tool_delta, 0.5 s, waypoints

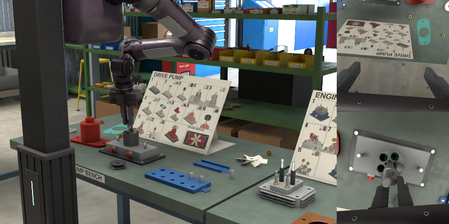R -151 437 1693, 6 99 13, 91 0 -41, 13. L -45 25 1961, 0 100 0, -74 0 68, 110. Base. Camera 574, 0 23 97, 100 1 0

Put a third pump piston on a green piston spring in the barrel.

R497495520500500500487 L500500500 B500500500
